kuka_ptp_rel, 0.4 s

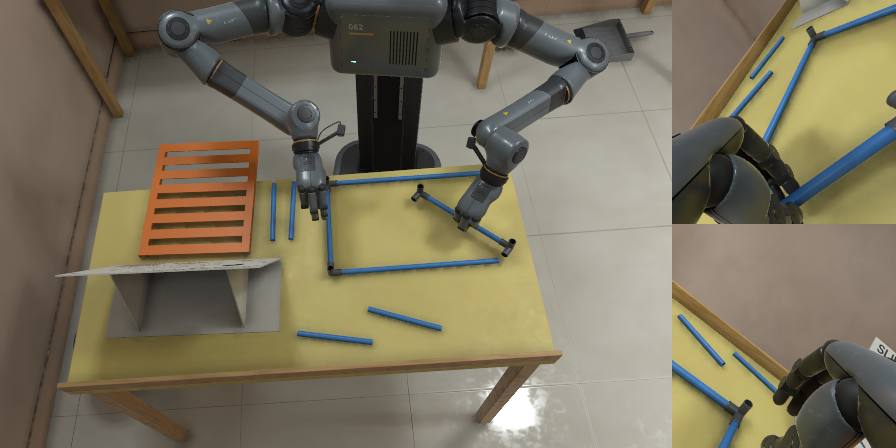R joints 75 83 -104 140 -6 -55 108, 517 -115 903, 41 10 -90, 88 19 43, 29, tips 17 24 123, 26 70 124, 6 70 124, -13 40 67. L joints -4 70 -15 136 52 -57 19, 463 238 822, 0 0 -100, -86 51 0, 7, tips 16 -31 124, 24 -55 125, 6 -55 124, -13 -42 57. Torso joints 568. Base. Camera 1207 93 2051, -49 -12 -86, -14 99 -6

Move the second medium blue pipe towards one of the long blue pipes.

R: GRIP(29.1)
L: PTP_REL {A1 -6.64, A2 6.61, A3 9.75, A4 -2.38, A5 22.41, A6 5.12, A7 -24.97}
L: GRIP(0.0)
